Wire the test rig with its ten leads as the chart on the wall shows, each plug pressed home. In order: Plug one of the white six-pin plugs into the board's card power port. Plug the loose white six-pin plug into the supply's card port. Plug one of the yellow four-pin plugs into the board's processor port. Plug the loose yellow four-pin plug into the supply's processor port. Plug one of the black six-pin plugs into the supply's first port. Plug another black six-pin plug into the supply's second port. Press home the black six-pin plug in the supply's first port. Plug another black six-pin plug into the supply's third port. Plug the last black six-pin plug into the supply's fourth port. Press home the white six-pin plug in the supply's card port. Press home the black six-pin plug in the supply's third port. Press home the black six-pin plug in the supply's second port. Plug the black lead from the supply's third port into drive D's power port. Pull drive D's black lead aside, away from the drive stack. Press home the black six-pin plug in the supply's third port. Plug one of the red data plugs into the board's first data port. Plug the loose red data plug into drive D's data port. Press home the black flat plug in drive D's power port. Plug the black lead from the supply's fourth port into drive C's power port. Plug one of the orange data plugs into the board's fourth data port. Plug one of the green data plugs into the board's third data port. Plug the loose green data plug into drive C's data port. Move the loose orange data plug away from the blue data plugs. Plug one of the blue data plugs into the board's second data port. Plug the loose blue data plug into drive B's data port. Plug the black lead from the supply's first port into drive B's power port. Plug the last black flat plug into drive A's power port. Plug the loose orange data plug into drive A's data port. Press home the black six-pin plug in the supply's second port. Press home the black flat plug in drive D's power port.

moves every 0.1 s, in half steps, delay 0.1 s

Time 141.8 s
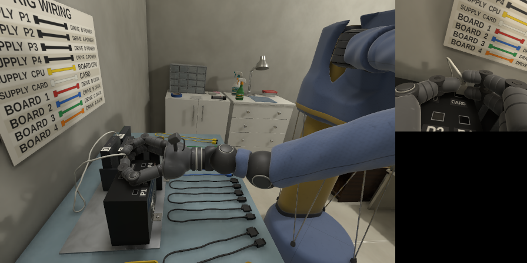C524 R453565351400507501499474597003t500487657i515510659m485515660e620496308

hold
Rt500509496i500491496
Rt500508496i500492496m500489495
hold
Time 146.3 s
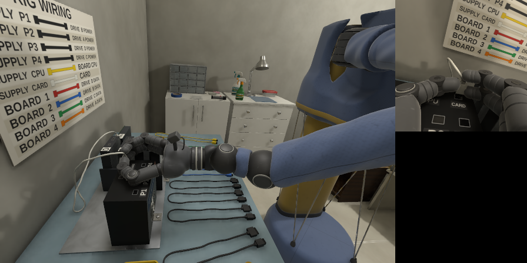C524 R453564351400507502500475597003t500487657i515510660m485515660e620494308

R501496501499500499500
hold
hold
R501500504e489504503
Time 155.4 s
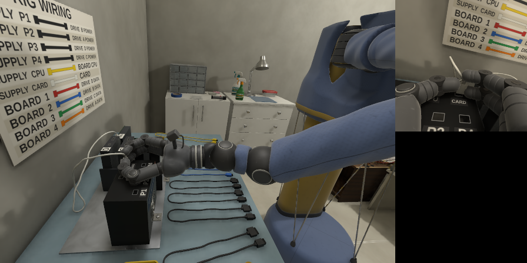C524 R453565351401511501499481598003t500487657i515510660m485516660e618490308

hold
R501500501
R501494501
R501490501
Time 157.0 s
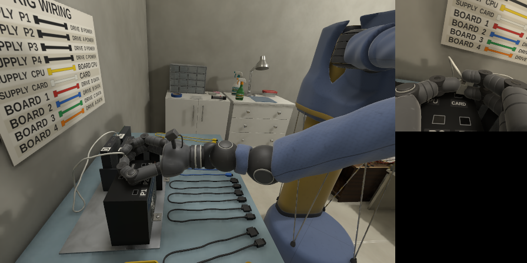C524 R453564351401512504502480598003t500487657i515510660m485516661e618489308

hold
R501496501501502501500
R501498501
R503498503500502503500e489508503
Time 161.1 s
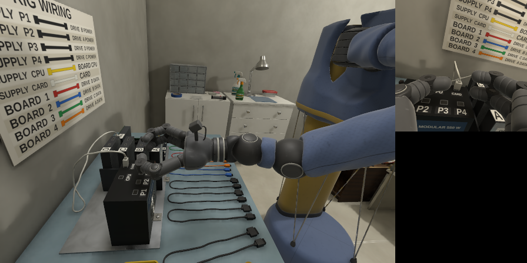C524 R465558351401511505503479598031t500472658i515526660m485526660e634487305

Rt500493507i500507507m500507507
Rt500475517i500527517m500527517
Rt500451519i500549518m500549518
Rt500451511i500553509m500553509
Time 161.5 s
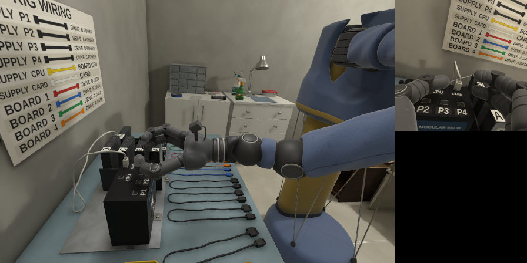C524 R466557351401511505503479598050t500463668i515536669m485536669e634487305

Rt500466502
Rt500481497i500517498m500517498
hold
hold
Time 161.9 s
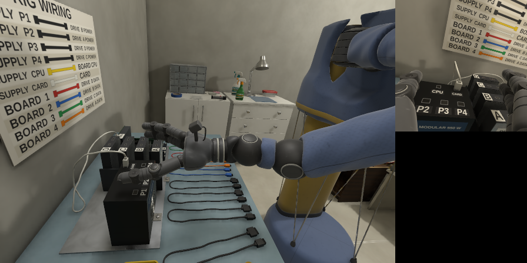C524 R465558351401511505503479598152t500412678i515589678m485589679e634487305

R499490499497514491500t500503499i500496500m500496500
R499486496497526483500t500512500i500488500m500488500
R499484493497530477500i500489500e477396508
R499484496496532476500t500510499i500490499m500490499e469400514
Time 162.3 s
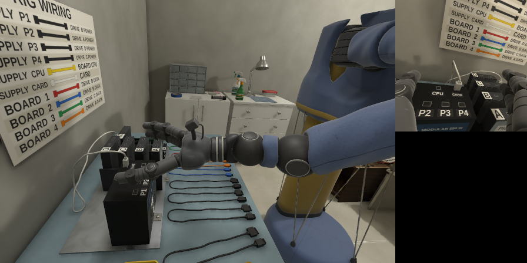C524 R465557350402516514511480597148t500414677i515585679m485585679e633478305

R497482494495532477500t500507499i500490499m500490499e462408518
R497484494493532479500t500506500i500489500m500489500
R497484494492532477500t500506500i500488500m500488500
R497484497490532479500t500507500i500488500m500488500
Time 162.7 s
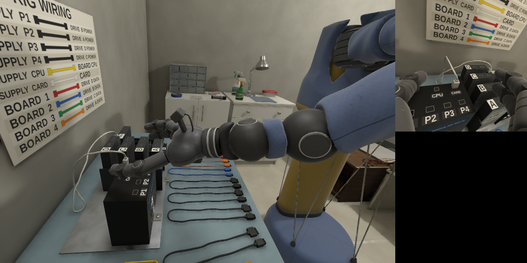C524 R464554349412532535530480593123t500425677i515570678m485570678e627458308

R497484497489532480500t500507500i500488500m500489500
R496486496489532480500t500508500i500488500m500488500e435450530
R496484496489532480500t500508500i500488500m500488500e430452535
R496484499487532481500t500509500i500488500m500488500
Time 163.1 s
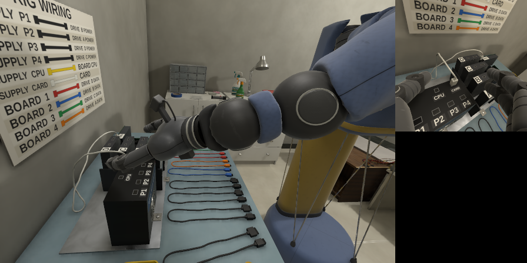C524 R464552348429547551548480585100t500434677i515556678m485556678e617444314

R496484499486532483500t500509500i500488500m500488500
R494484497486532483500t500510500i500488500m500488500
R494486497485530484500t500509500i500488500m500488500
R494488500485530484500t500511500i500488500m500488500
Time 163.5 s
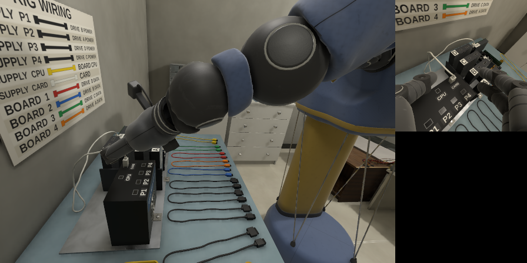C524 R463550347449561561565481573074t500445677i515541678m485541678e603435322

R494486503483532486500t500512500i500490500m500489500
R494488503483532486500t500512500i500495500m500495500
R494488503482532487500t500512500i500497500m500496500
R494490503480532488500t500512500i500498500
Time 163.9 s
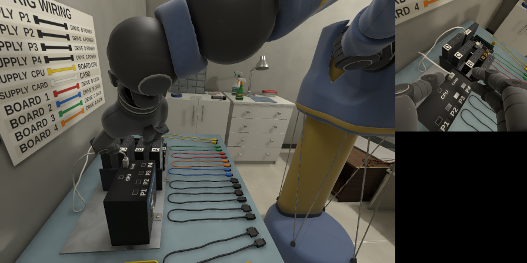C524 R462549347471573562578481559047t500459677i515529678m485529678e588428332

R493490504480532488500t500504499i500495499m500495499
R494492506480530488500t500503500i500499500m500499500
R494494506479530490500t500506498i500497499m500497499
R494494506479532493500t500513497i500493498m500493498
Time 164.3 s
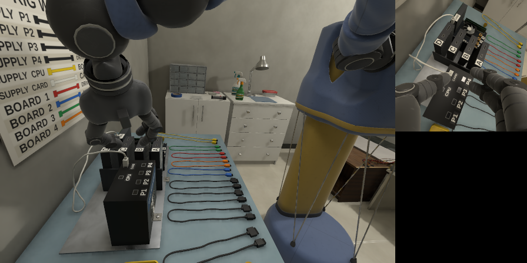C524 R461548347491583556589481542035t500468676i515526678m485525678e572422346

R494494508479532493500t500501500i500501500m500502500
R496494507479532493500
R496496507479532495500t500495502
R496498510477532497500
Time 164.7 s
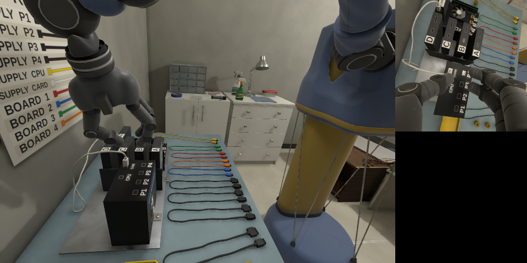C524 R460547347508590542595481523029t500473676i515525677m485525677e558418363

R494500511477530497500
R494500511479530498500
R494502511477532500500
R497504511477532500500
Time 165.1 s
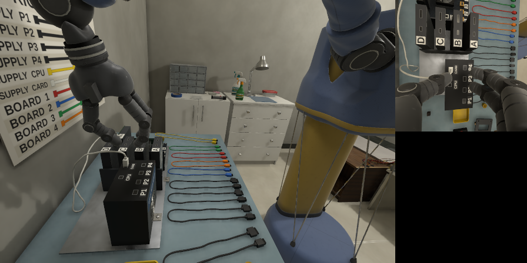C524 R458548349517595524598482503032t500472677i515526678m485527678e546414383

R496504513479530501500e454508590
R494504511477530503500e464506580
R496504513479530504500e471504576
R496504516479532504500e476502573
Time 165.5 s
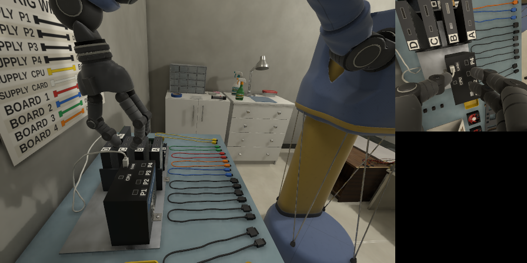C524 R457550350520598504597481483032t500472677i515526678m485527678e538412404

R496504513479532507500e481500566
R496506516479530507500e489496549
R497506514479530510500e500492523
R497504514480530508500e504490507
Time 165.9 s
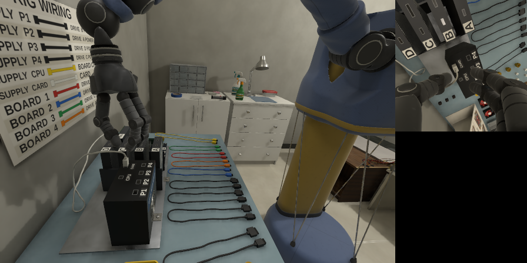C524 R455552352514598485591481464032t500472677i515526678m485527678e536408418

R500500508486518505500e499502501
R500498506494506503500
hold
hold
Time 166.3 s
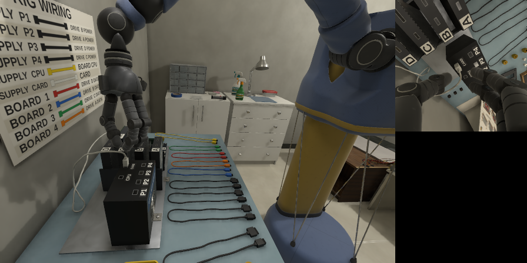C524 R454553353507596474586481453032t500472677i515526678m485527678e539405419

R501510499t500504500i500497501m500497501e485526484
R500526494499500499500i500496501m500496501e482536467
R499530493t500502500i500499500m500499500e481540466
R497526494t500509498i500494498m500493498e482538476
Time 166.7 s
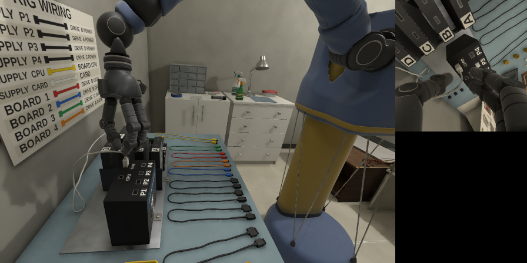C524 R454556353507596474586481453028t500475677i515524678m485525679e538406416

R499518496t500501500i500499500m500498500e483534480
R500512500m500499500e486530480
R501504501
hold
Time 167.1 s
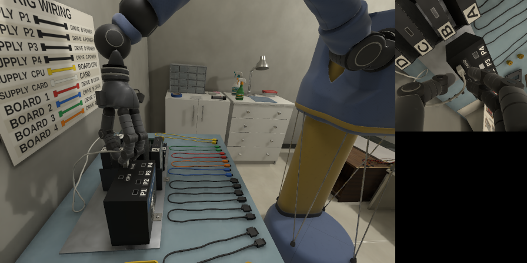C524 R453561351508596474586480453022t500478676i515522678m485522678e537410411

hold
hold
Rt500504500i500495500m500496500
Rt500505500m500495500
Rt500505500i500494500
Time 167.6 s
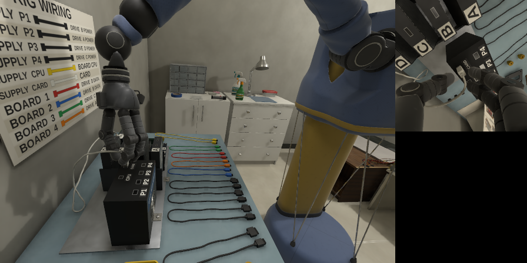C524 R453562351508596474586480453022t500477677i515522678m485522678e537410410

Rt500505500i500494500m500495500
Rt500505500i500494500m500495500
Rt500505500i500494500m500495500
Rt500505500i500494500m500495500
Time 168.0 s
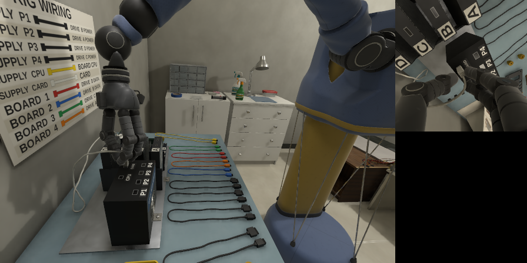C524 R453562351508596474586480453008t500484677i515514678m485515678e537410410

Rt500505500i500500499m500495500
Rt500499500m500495500
Rt500502499i500496499m500499500
Rt500505497i500492498m500498498
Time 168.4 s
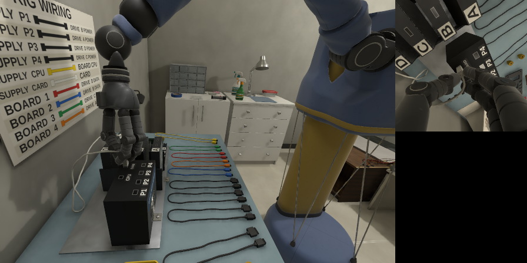C524 R453562351508596474586480453001t500488677i515513678m485510678e537410410

Rt500506498
hold
hold
R503502500
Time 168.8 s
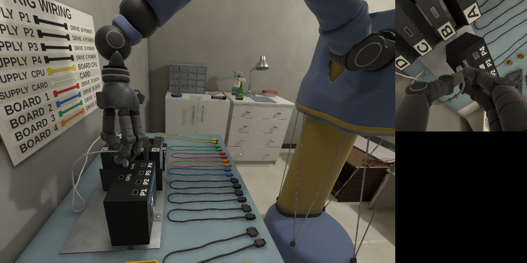C524 R453561351508596474586480453000t500489676i515511678m485507676e537410410

R504506499e490524484
R503508500t500503499i500494498e492524477
R503512503e490526479
R503514503e489528483
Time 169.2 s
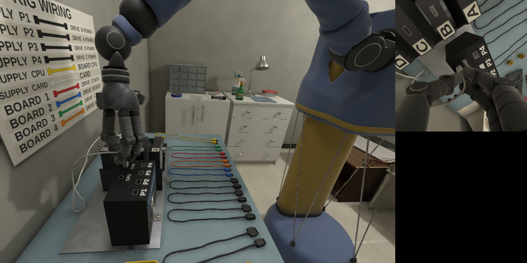C524 R453562351507596474586481453000t500490676i515511678m485507676e537411408

R501516504e487530484
R501514501e487526490
hold
Rt500503499
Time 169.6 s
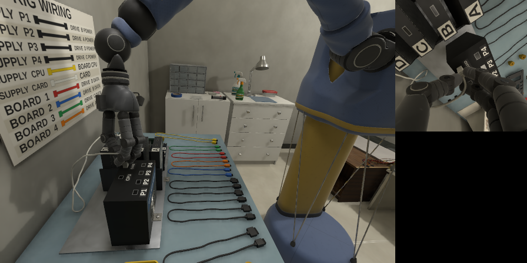C524 R453563351508596474586480453000t500491675i515513679m485507676e538412405

Rt500502499
hold
R504502501
R503496503e496514487
R503494503e497514480
R504492501e496514484
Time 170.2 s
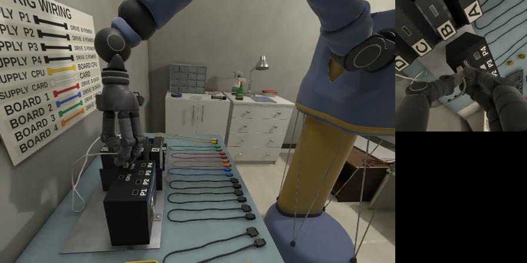C524 R453563351508596474586480453000t500490675i515512679m485507676e538412404

Re493516493
hold
hold
hold
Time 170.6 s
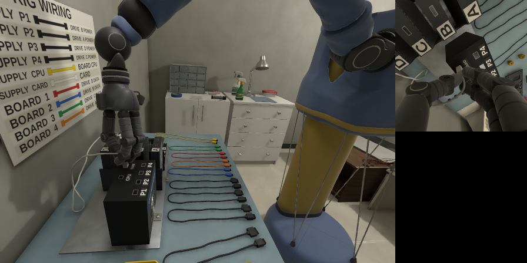C524 R453562351508596474586480453000t500490675i515511678m485507676e539412401

Rt500501500i500496499m500502501
Rt500495500i500502499m500507501e490520490
Rt500488501i500509499m500512501
Rt500487501i500511499m500512501
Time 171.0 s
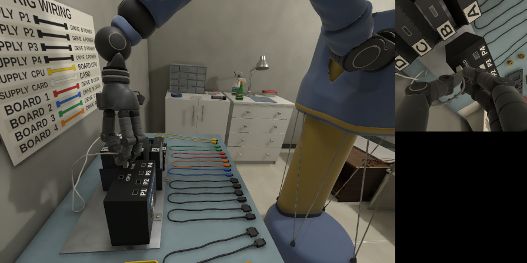C524 R453562351508596474586480453001t500488675i515512678m485511677e539412400

Rt500491501i500509500
hold
hold
Rm500501500
R504492501
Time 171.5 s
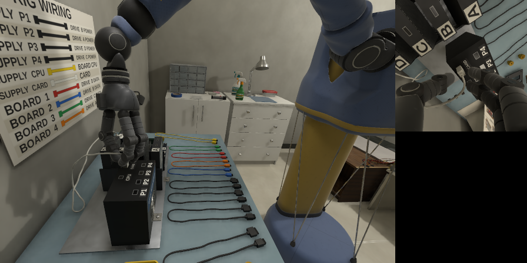C524 R453562351508596474586480453023t500477677i515522678m485521678e540412400

R504484501e496512490
R506472503e500506489
R506456503
R506438503
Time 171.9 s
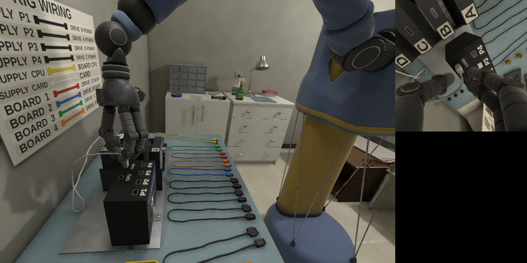C524 R454559351507596474586480453023t500477677i515522678m485522678e541410398

R506420503e514480500
R504428501e513488487
R503462503e499506490
hold
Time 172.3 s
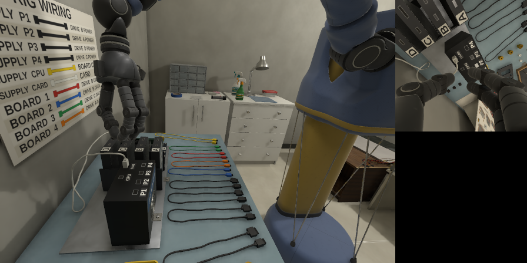C524 R454544351507596474586481453023t500477677i515522678m485522678e547403397

hold
hold
hold
hold
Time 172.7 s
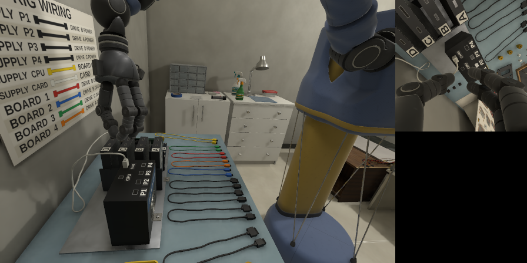C524 R454545351508596474586480453023t500477677i515522678m485522678e547403397

R507494502
hold
hold
hold
Rt500497502i500503502m500503502
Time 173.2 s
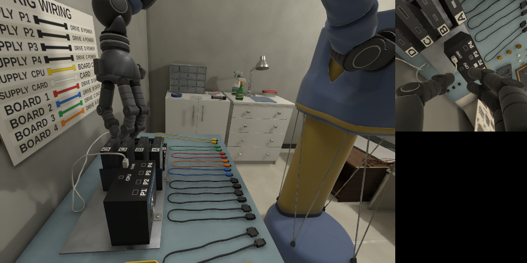C524 R454545351508596474586480453023t500477677i515522678m485522678e547403397

Rt500480506i500520505m500520505
Rt500461506i500541505m500541505
Rt500445500i500557499m500557499
Rt500454495i500544496m500544496
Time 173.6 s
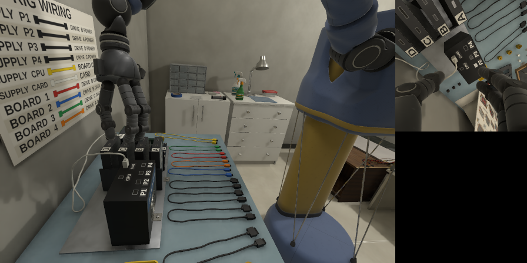C524 R454545351508596474586480453081t500447683i515551684m485551684e547403397

Rt500473494i500529494m500529494
Rt500485495
hold
Rt500496499
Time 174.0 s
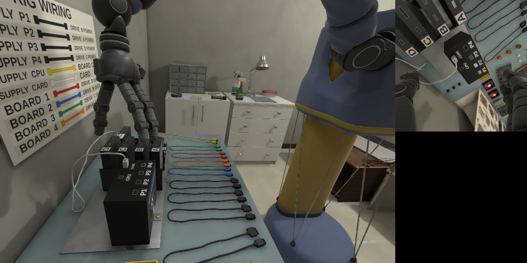C524 R454545351508596474586480453152t500409677i515589678m485589678e547403397

R514492523500492500500t500509500i500491500m500492500
R535488558501478499500t500514500i500488500m500488500
R550486585501470499500i500489500m500489500
R554484593501468499500t500509499i500489499m500490499
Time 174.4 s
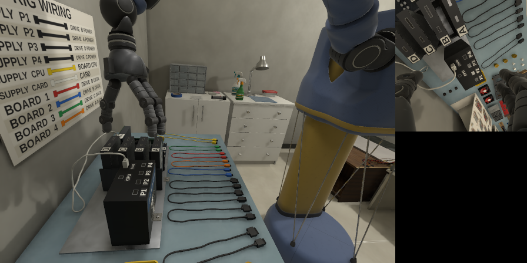C524 R459544359511596475590480462139t500418677i515579678m485580679e549401397

R554486593503466497500t500507500i500489500m500489500
R555486591506466497500t500507500i500489500m500489500
R555488591506466497500t500507500i500488500m500488500
R554488590504466496500t500507500i500488500m500489500
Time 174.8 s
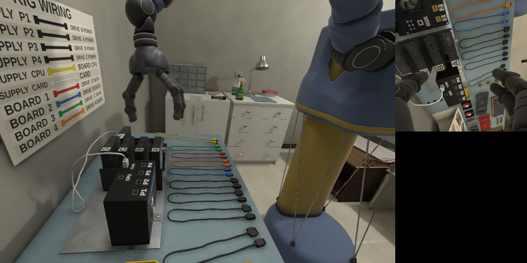C524 R471541378516597481597480485116t500427677i515566678m485567678e554396395

R554486593503466497500t500507500i500488500m500489500
R554486595504466499500t500508500i500495500m500490500
R554488593506466497500t500509500i500495500m500495500e507508476
R555490591506466497500t500509500i500496500m500496500
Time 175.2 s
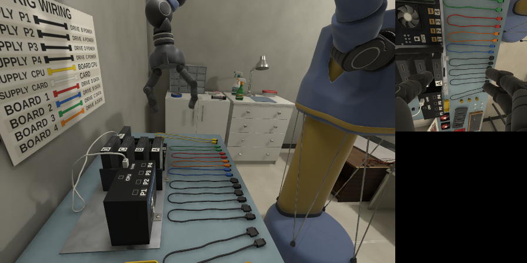C524 R482539398521597488598480509095t500437677i515555678m485553678e560394389

R554500590504464499500t500510500
R551512587504462499500t500502500i500496500m500495500
R547530580506462497500i500499500m500499500
R544544574506464500500t500503500i500498500m500498500
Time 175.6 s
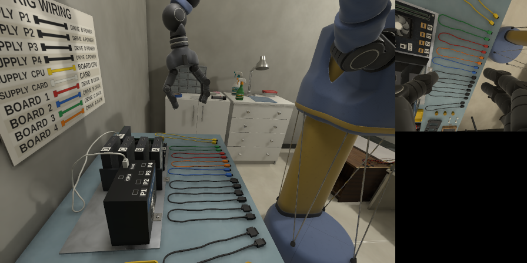C524 R493540417523597496592479534082t500445677i515550678m485550678e563396381

R543550570506464500500t500512499i500493499m500493499
R542550568506464500500t500502500i500499500m500499500
R542552568504462501500t500499500i500502500m500503500
R543554570504462501500e479566464
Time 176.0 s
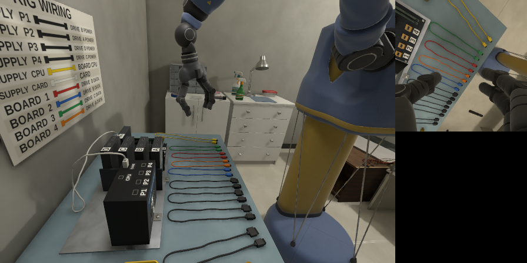C524 R502552431523597506579478557074t500450676i515547678m485547678e560409369

R543552567504464501500
R543552567504464501500
R542552568504464504500i500501500
R543552567504464504500
